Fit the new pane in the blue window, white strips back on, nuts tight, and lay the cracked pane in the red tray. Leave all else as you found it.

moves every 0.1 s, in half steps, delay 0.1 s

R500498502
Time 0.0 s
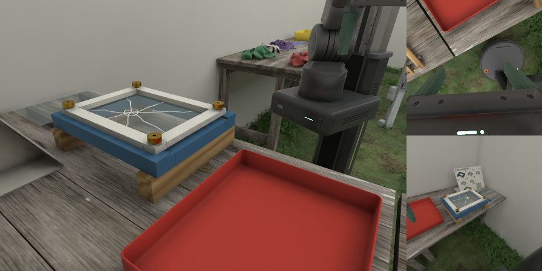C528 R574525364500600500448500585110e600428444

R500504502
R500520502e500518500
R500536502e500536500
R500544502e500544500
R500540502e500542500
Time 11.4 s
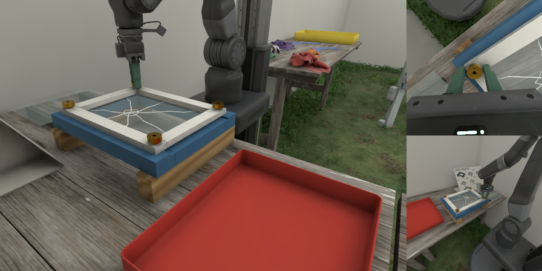C528 R449561438500600500532500405034e504438476

R500500500500620500500
R500500500500620500500
R500500500500620500500
R502498500500620500500
R502498500500620500500
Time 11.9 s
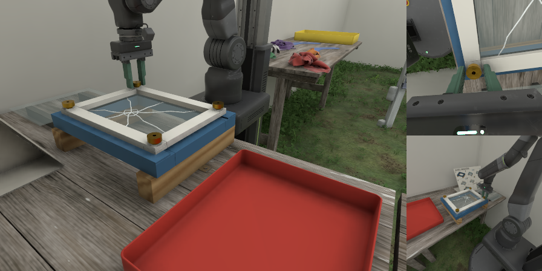C528 R449561438500600500429500430034e504438475

R502500500500620500500
R500500500500620500500
R500500500500620500500
R500498500500620500500
R502500502500620500500
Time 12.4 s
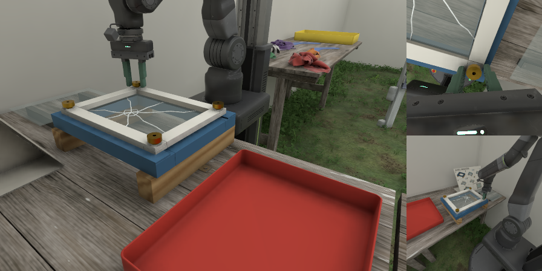C528 R449561438500600500406500533034e504438476

R502500502500620500500
R502500500500622500500
R500498500500622500500
R500498500498620500500
R500500500498620500500
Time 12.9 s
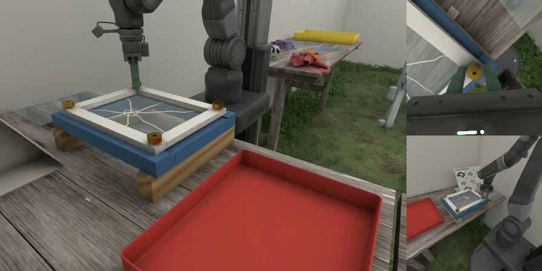C528 R449561438500600500489500599034e504438475

R502500500500620500500
R502500500500620500500
R502498500500620500500
R500498502500612500500
R500500500500570500500
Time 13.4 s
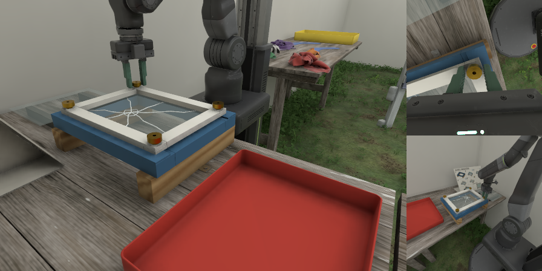C528 R449561438500600500584500554034e504438476

R500500500500526500500
hold
hold
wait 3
R504498503
hold
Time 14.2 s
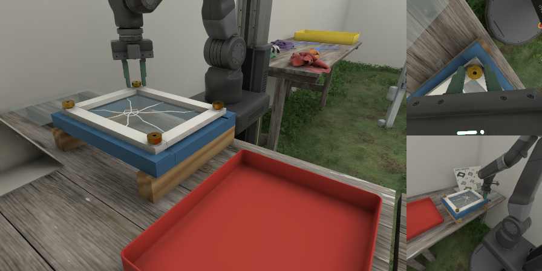C528 R449561438500600500594500535034e504438475

R502500500
hold
hold
R500498500500500500466
hold
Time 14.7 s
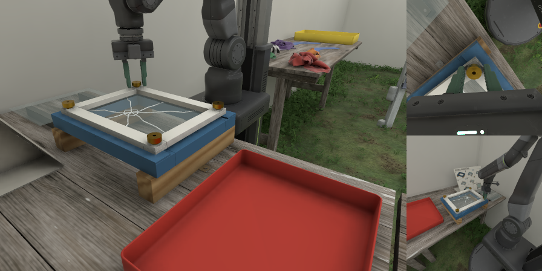C528 R449561438500600500594500535034e504438476

hold
hold
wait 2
R502500502500474500500
R502500502500426500500
R502500500500392500500
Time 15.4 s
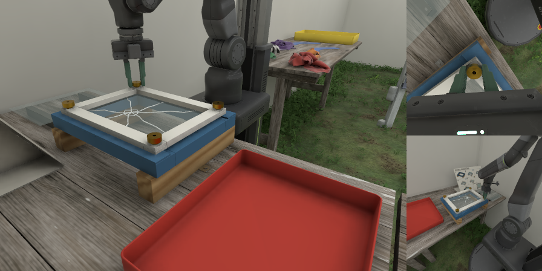C528 R449561438500600500591500542027e504438476

R502500500500382500500
R502500500500380500500
R502500500500378500500
R502500500500380500500
R502500500500380500500
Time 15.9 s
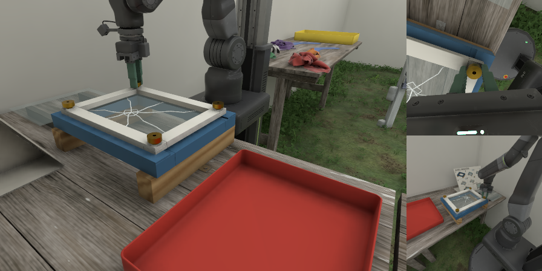C528 R449561438500600500507500600027e504438476

R502500500500380500500
R502500500500380500500
R502500500500380500500
R502500500500380500500
R502500500500380500500
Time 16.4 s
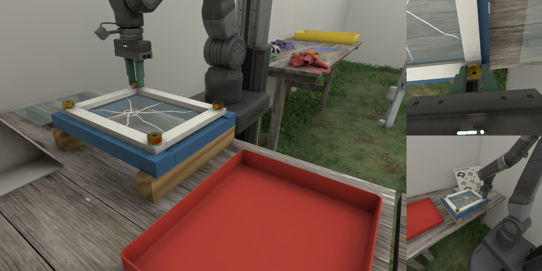C528 R449561438500600500414500550027e504438476

R502500500500378500500
R502500500500378500500
R502500500500380500500
R502500500500380500500
R502500500500380500500
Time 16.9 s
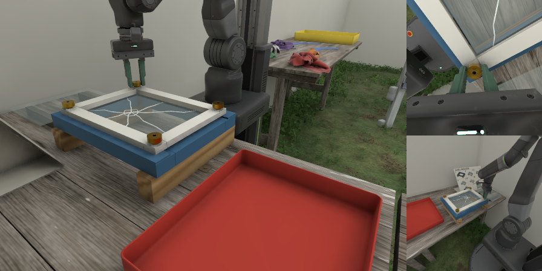C528 R449560438500600500417500444027e504438476

R502500500500380500500
R502500500500380500500
R502500500500380500500
R502500500500380500500
R502500500500406500500
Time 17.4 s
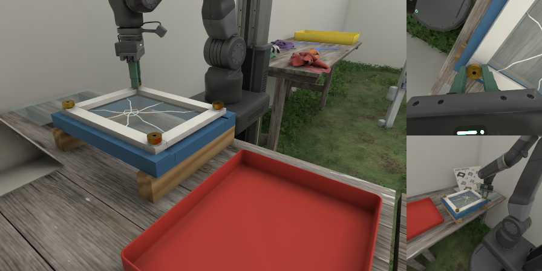C528 R449560438500600500514500401027e504438476

R502500500500452500500
hold
hold
hold
R502500500500500500510
R502500500500500500507
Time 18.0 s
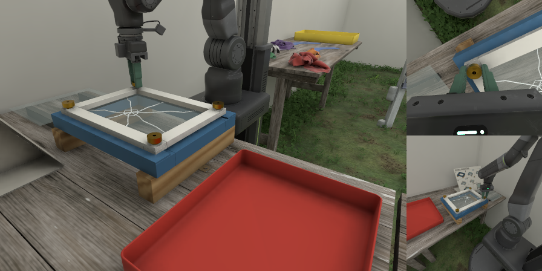C528 R449560438500600500554500416027e504438476

hold
hold
hold
hold
R500500502500528502500
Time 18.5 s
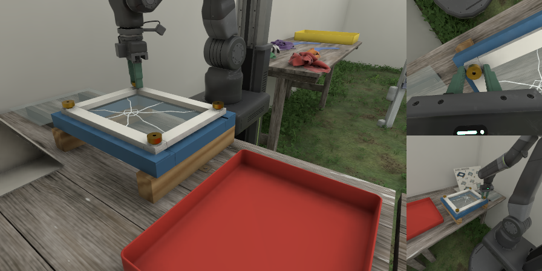C528 R449561438500600500554500416034e504438476

R500500502500576500500
R500498500500608500500
R500498500500618500500
R502500500500620500500
R502500500500620500500
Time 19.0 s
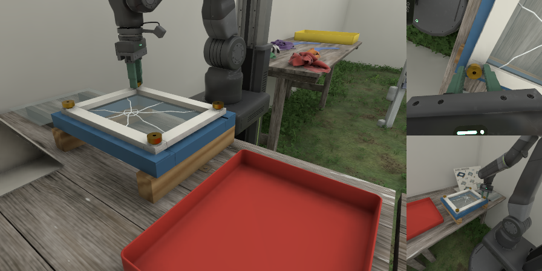C528 R449560438500600500477500403034e504438476

R502500500500620500500
R500498500500620500500
R500498500500620500500
R500500500500620500500
R502500500500620500500
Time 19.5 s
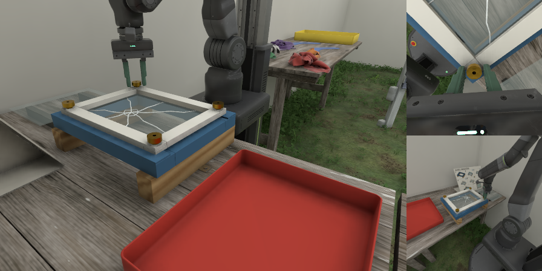C528 R449560438500600500402500478034e504438476

R502500500500620500500
R502500502500620500500
R500500502500620500500
R500498500500622500500
R500498500500622500500
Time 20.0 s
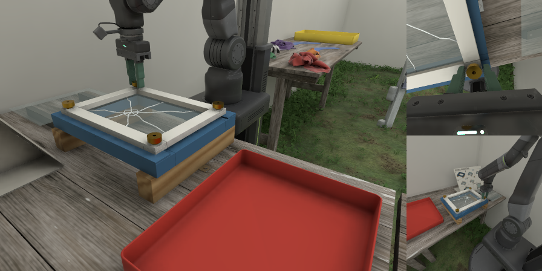C528 R449561438500600500438500578034e504438476

R502500500498620500500
R502500500498620500500
R500500500500620500500
R500498500500620500500
R502500500500620500500
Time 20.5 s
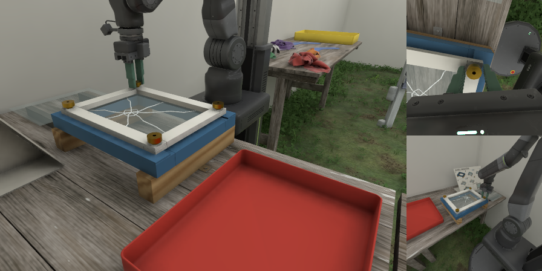C528 R449561438500600500543500590034e504438476

R502500500500620500500
R500500500500594500500
R500498500500546500500
hold
hold
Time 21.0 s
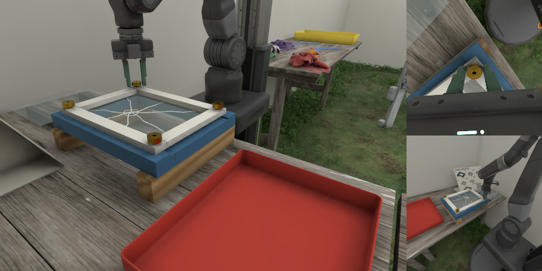C528 R449560438500600500594500535034e504438476

hold
R502500502500500500466
hold
hold
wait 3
R502500500500472500500
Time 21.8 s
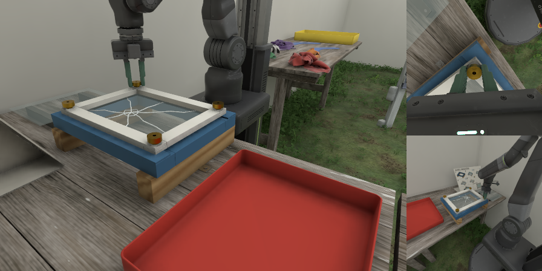C528 R449561438500600500594500535026e504438476

R502500500500426500500
R502500500500392500500
R502500500500382500500
R502500500500380500500
R502500500500380500500
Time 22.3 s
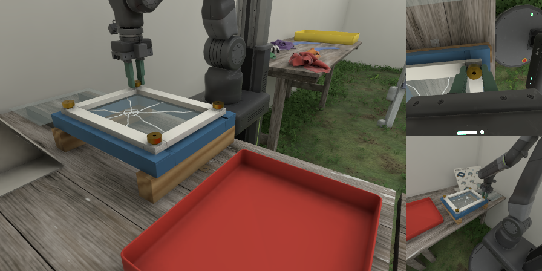C528 R449560438500600500550500587026e504438476

R502500500500380500500
R502500500500380500500
R502498500500380500500
R502498500500380500500
R502498502500378500500
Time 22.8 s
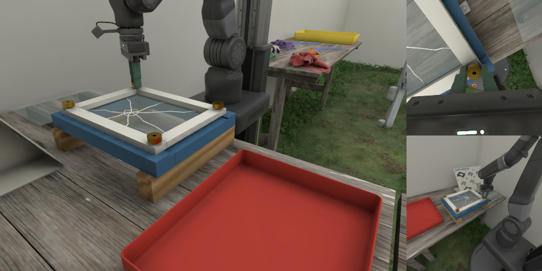C528 R449560438500600500444500583026e504438476

R502500502500378500500
R502500502500380500500
R502500500500380500500
R502500500500380500500
R502498502500380502500
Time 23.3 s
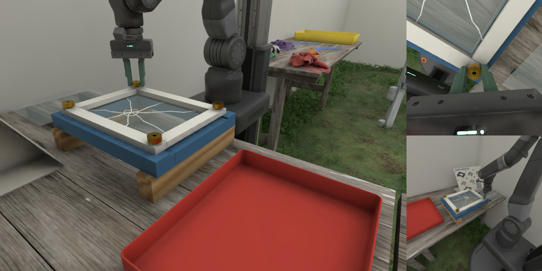C528 R449560438500600500401500485026e504438476

R502500502500380502500
R502500500500380500500
R502500500500380500500
R502500500500378502500
R502500500500378502500
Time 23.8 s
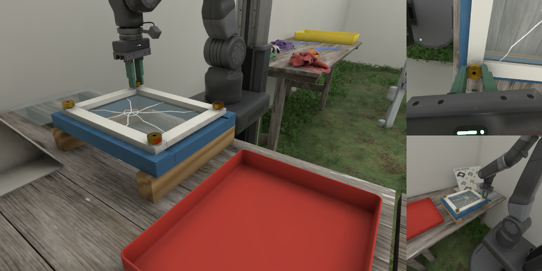C528 R449560438500600500469500405025e504438476

R502500500500380500500
R502500500500406500500
R502500500500454500500
hold
hold
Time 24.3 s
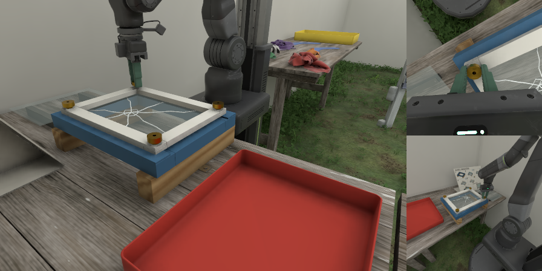C528 R449560438500600500554500416025e504438476

R502500500500500500510
R502500500500500500509
hold
hold
R500498500500508500500
R500498502500550500500
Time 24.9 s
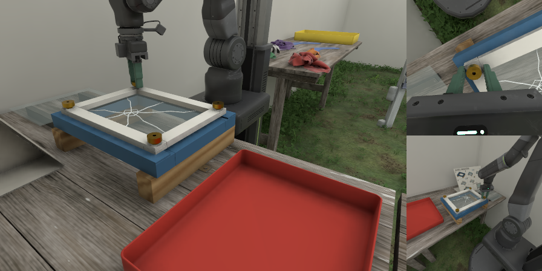C528 R449560438500600500554500416034e504438476

R500500502500594500500
R500500500500616500500
R500500500500620500500
R502498500500620500500
R502498500500620500500
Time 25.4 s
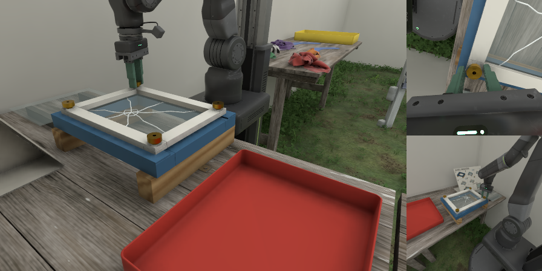C528 R449560438500600500466500406034e504438476

R502500500500620500500
R500500500500620500500
R500500500500620500500
R500498500500620500500
R502500500500620500500
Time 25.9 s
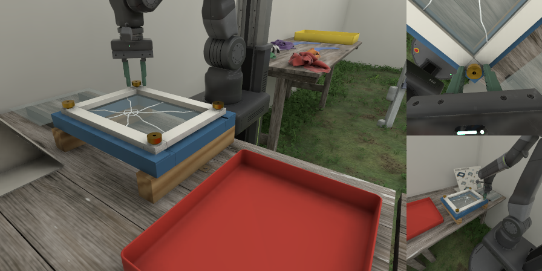C528 R449560438500600500401500489034e505438476

R502500500500620500500
R500500502500620498500
R500498502498622500500
R500498500500622500500
R502500500500620500500
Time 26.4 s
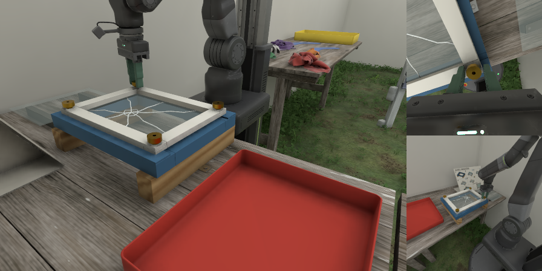C528 R449560438500600500447500585034e505438476

R502500500500620500500
R502500500500620500500
R500498500498620500500
R500500500498620500500
R502500500500620500500
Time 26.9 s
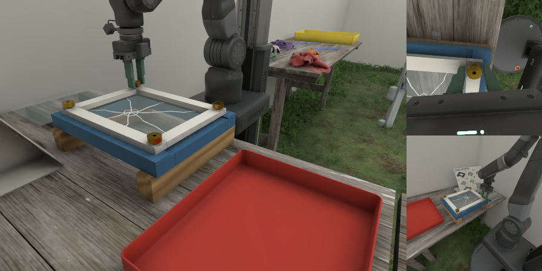C528 R449560438500600500553500585034e504438476

R502500500500612500500
R500498500500570500500
R500498502500526500500
hold
R502500500
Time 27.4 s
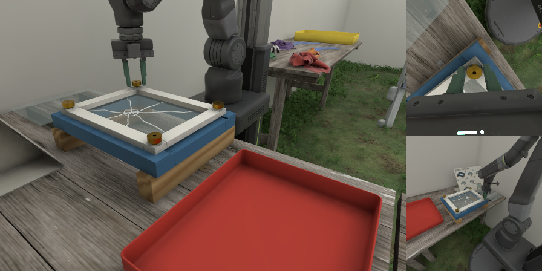C528 R449560438500600500594500535034e504438476

R502500500500500500466
hold
hold
hold
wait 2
R502500500500490500500
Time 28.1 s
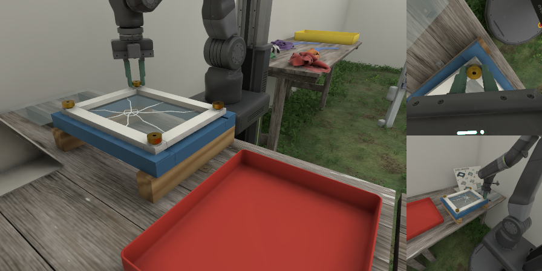C528 R449560438500600500594500535026e504438476

R502500500500450500500
R502500500500406500500
R502500500500384500500
R502500500500380500500
R502500500500380500500
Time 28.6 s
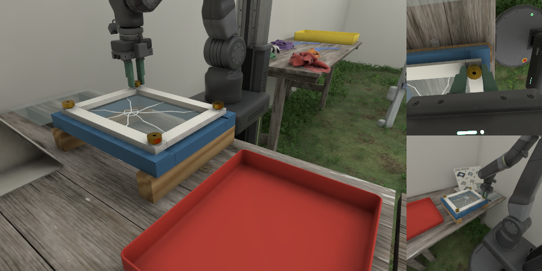C528 R449560438500600500550500587026e505438476

R502500500500380500500
R502500500500380500500
R502500500500380500500
R502500500500380500500
R502500500500380500500
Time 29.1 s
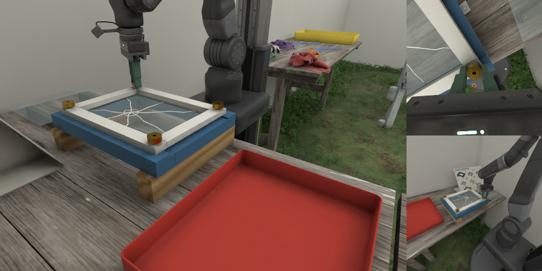C528 R449560438500600500444500583026e504438476

R502500500500380500500
R502500500500378500500
R502500502500378500500
R502500502500380500500
R502500502500380500500
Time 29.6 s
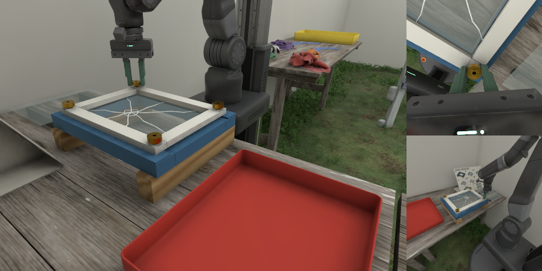C528 R449560438500600500401500485026e505438476

R502500500500380500500
R502500500500380500500
R502500500500380500500
R502500500500380500500
R502500500500380500500
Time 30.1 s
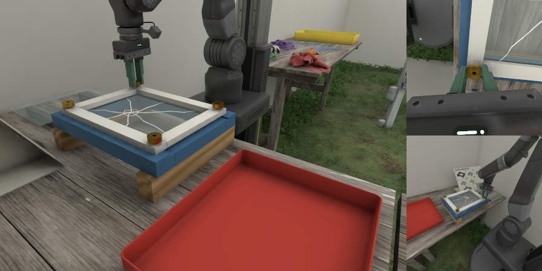C528 R449560438500600500470500405026e505438476

R502500500500380500500
R502500500500388500500
R502500500500428500500
hold
R502500500500496500500
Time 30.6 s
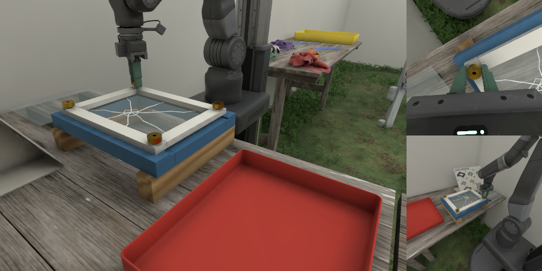C528 R449560438500600500554500416026e505438476

hold
R502500500500500500510
R502500500500500500508
hold
hold
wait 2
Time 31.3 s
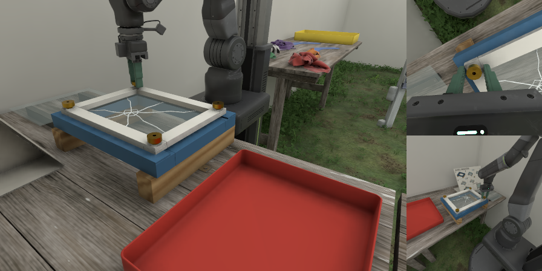C528 R449560438500600500554500416034e505438476

R500498502500508500500
R500498502500550500500
R500500500500594500500
R500500500500616500500
R500500500500620500500
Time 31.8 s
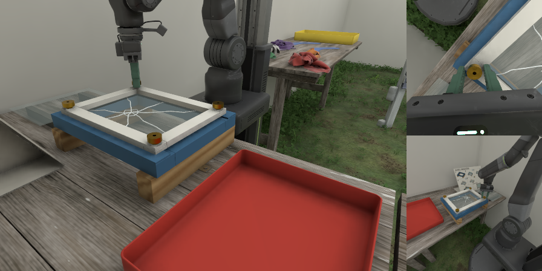C528 R449560438500600500510500401034e505438476

R502498500500620500500
R502498500500620500500
R502500500500620500500
R500500500500620500500
R500500500500620500500
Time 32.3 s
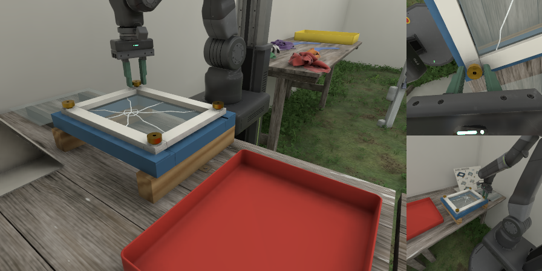C528 R449560438500600500415500447034e505438476

R500500500500620500500
R502500500500620500500
R502498500500620500500
R500498502500620500500
R500500502500620500500
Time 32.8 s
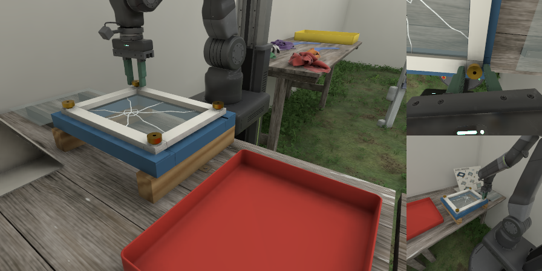C528 R449560438500600500415500553034e505438476

R500500500500620500500
R502500500500620500500
R502500500498620500500
R502500500498620500500
R500498500500620500500
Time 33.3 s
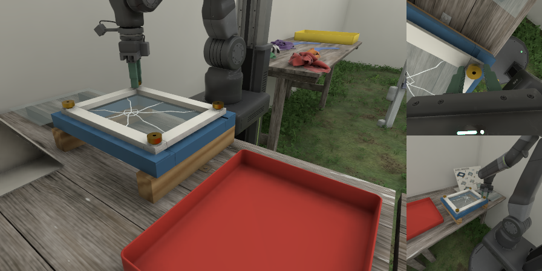C528 R449560438500600500510500599034e505438476

R500498500500620500500
R500500500500620500500
R502500502500620500500
R502500500500620500500
R502498500498612500500
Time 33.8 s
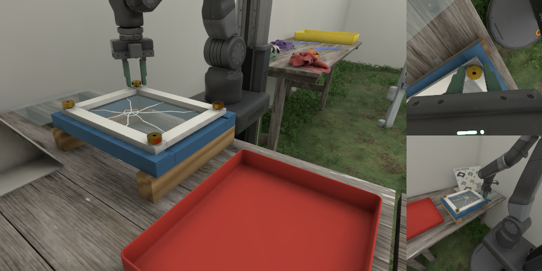C528 R449560438500600500594500534034e505438476

R500498500498570500500
R500500502500526500500
hold
R502500500
R502498500500498500466
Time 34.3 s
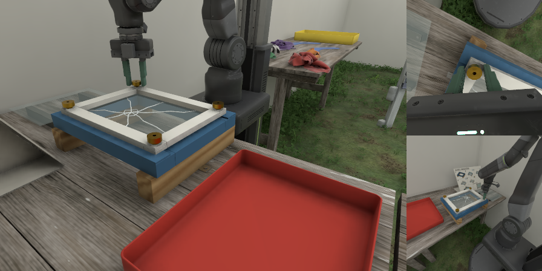C528 R449560438500600500600500492034e504438476

hold
hold
hold
R502500500500492500500
R502500500500450500500
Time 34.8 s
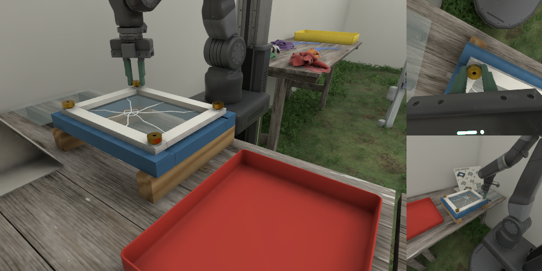C528 R449560438500600500600500493025e505438476

R502500500500406500500
R502498500500386500500
R502498500500380500500
R502498500500380500500
R502498500500380500500
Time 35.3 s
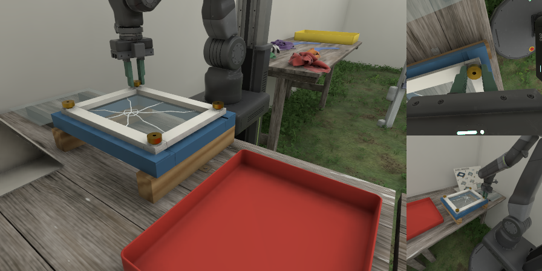C528 R449560438500600500567500574025e505438476

R502498500500380500500
R502498500500380500500
R502496500500380500500
R502496500500380500500
R502496500500380500500
